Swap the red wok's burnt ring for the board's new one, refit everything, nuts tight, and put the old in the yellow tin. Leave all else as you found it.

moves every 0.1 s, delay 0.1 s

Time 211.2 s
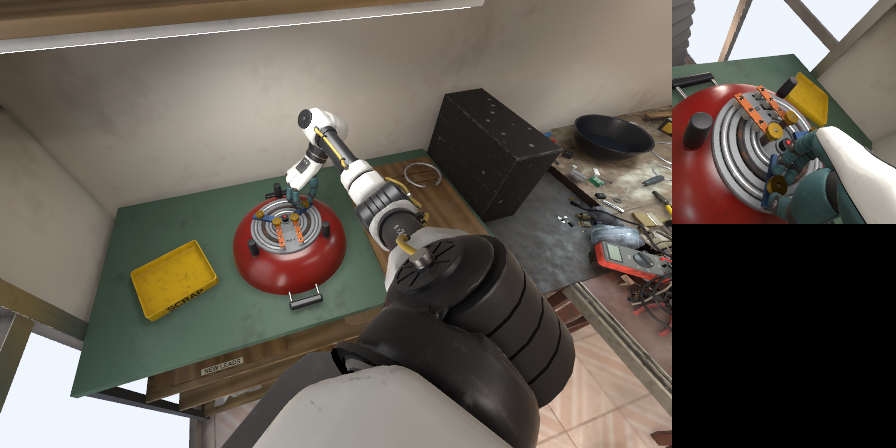C551 R476651391499600500426499433016t514531624i524563625m506562624r490543556l478542551e518597336 E449551

Rm501495498
hold
hold
R500497498501504499500t501510497i499495498m500497499
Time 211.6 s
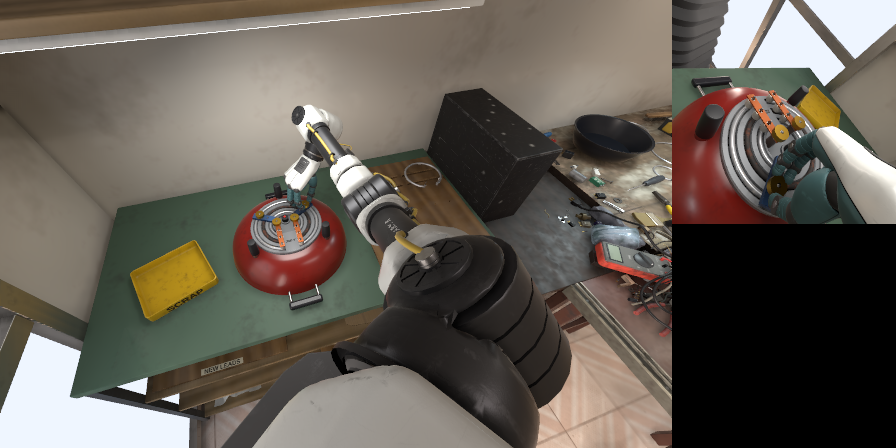C551 R476651391499600500429499429016t514531624i524562625m507562624r490543556l478542551e517596336 E449551

R500497498501510499500t500502500i500499500m499499500
R501496498501525500500t500499500i500502500m499502500
R501496498501538500500t500497500i500504500m500504500
R502496498500545500500t501497500i500505500m500504500
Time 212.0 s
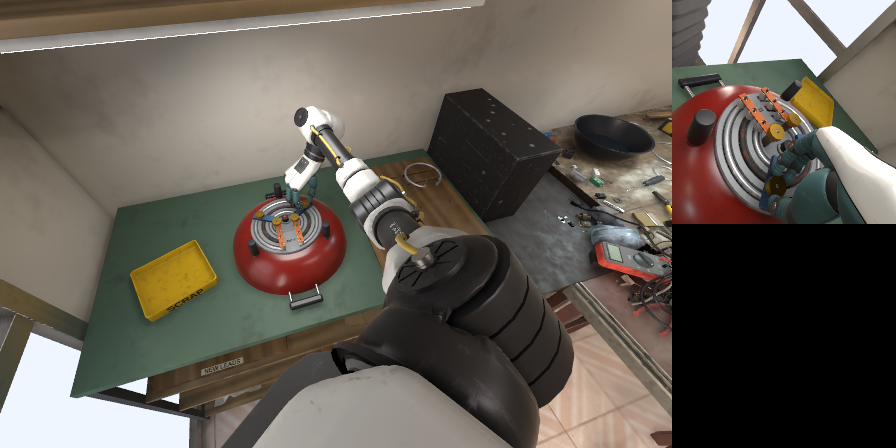C551 R476650391500600501415501447020t514528625i524564625m506563625r490543556l478542551e530601333 E449551

R501496498500547500500i500503500
R500496498500547501500i500502500m500502500r500500503l500499503
R498496498501546501500r500499504
R498497498501545501500r500498507l501498506
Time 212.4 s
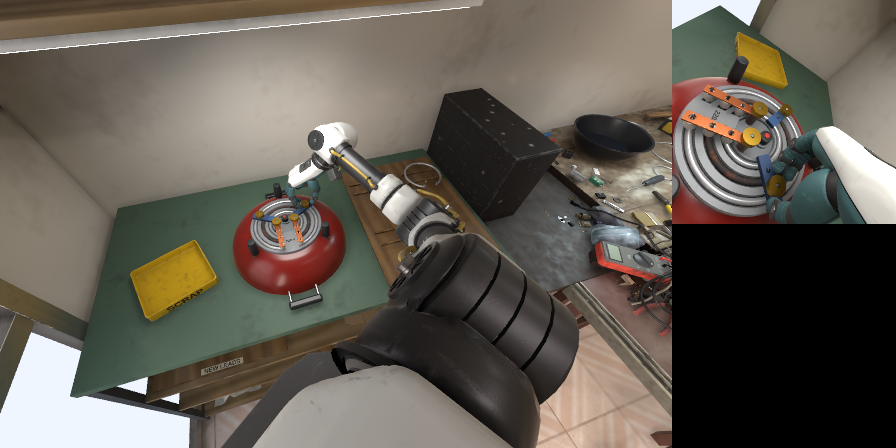C551 R476649391501600500400501508026t514526625i524568625m506567625r490543558l478541552e549604326 E449551

R498497498500545501500m500501501l500499504
R499498498500546501500r500501503l500500503
R499499499500548500500r500500502l500500502
R499499500500551500500r500500502
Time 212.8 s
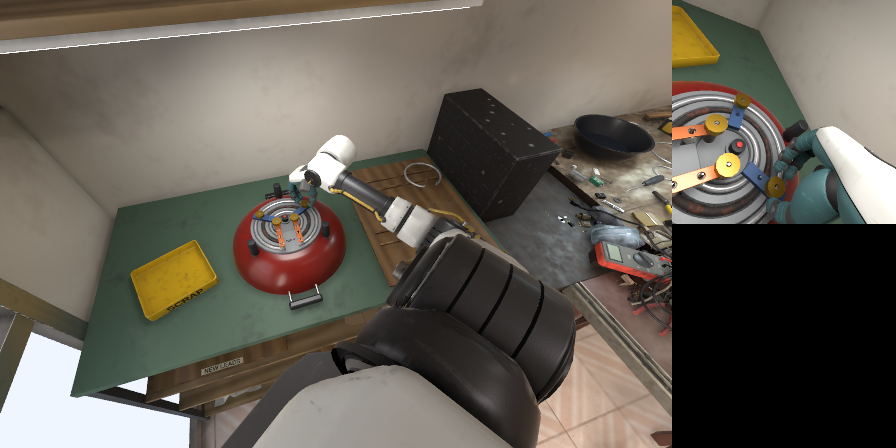C551 R476649391500600500425500566027t514526625i524568625m506568626r490542564l478540557e550612318 E449551

R499499500500555499500
R499500499500557499500r500499501l501500501
R499501498500557499500r500499501
R499502499500556499500
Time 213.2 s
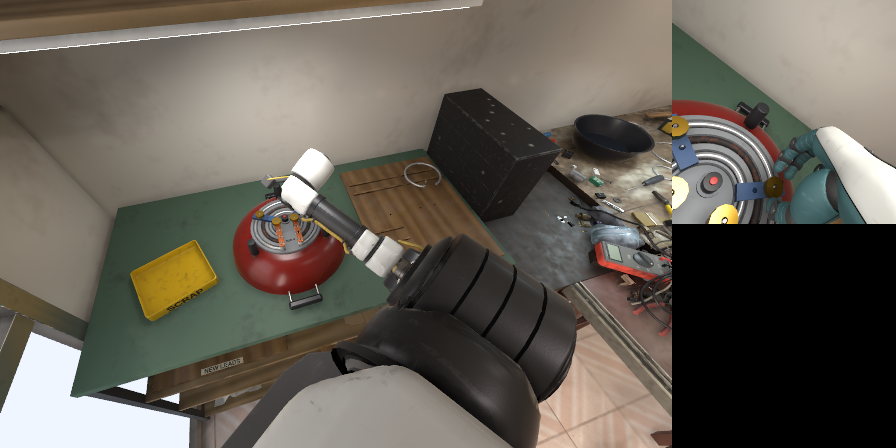C551 R476649391499600500491500600027t514526625i524568625m506568626r490541566l479539559e528623309 E449551

R499502499500556499500
R499501499499556499500
R499501498499553499500
R500500498499545499500
